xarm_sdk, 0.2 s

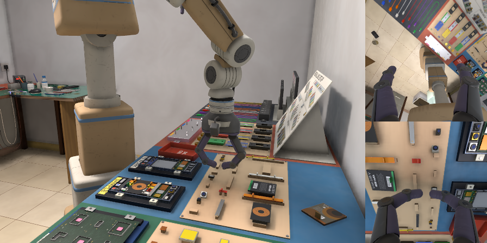R 200 -471 844, 0 0 -100, -71 71 0, 12, tips 0 -15 130, 0 14 130. L 397 99 1287, 0 0 -100, 0 -100 0, 126, tips 0 75 146, 0 -74 147. Base. Camera -168 -1044 1145, 41 88 -26, 91 -42 0
right.set_servo_cartesian([199.6, -471.1, 843.6, 179.8, 0.0, -134.9])
right.set_gripper_position(80)
right.move_thumb(0.0, -14.5, 130.2)
right.move_index(0.0, 13.9, 130.5)
left.set_servo_cartesian([396.9, 98.9, 1287.0, -179.9, 0.1, 0.0])
left.set_gripper_position(850)
left.move_thumb(0.0, 74.6, 146.0)
left.move_index(0.0, -74.0, 146.6)
base.move(0.0, 0.0, 0.0)

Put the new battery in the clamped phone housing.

right.set_servo_cartesian([227.1, -510.1, 843.7, 180.0, 0.1, -135.4])
right.set_gripper_position(81)
right.move_thumb(0.0, -14.3, 130.2)
right.move_index(0.0, 14.0, 130.6)
left.set_servo_cartesian([396.9, 99.3, 1286.8, -180.0, 0.1, 0.0])
base.move(0.1, 0.0, 0.0)
